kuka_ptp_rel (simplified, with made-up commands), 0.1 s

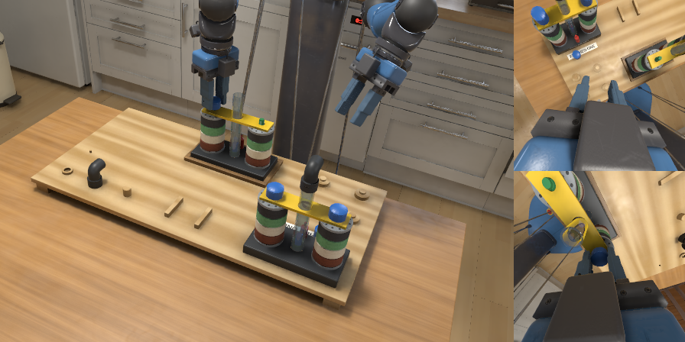R joints -24 4 104 0 -108 -45, 420 -62 184, 0 0 -100, 93 -36 0, 31. L joints 20 -10 126 24 -97 -48, 429 246 252, 41 -28 -87, -57 -82 0, 37. Torso joints 790. Base. Camera 1306 383 741, -75 -27 -60, -40 91 8

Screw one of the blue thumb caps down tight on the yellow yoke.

R: PTP_REL {A1 -0.14, A2 -0.03, A3 0.03, A4 0.02, A5 -0.01, A6 12.00}
R: GRIP(25.8)
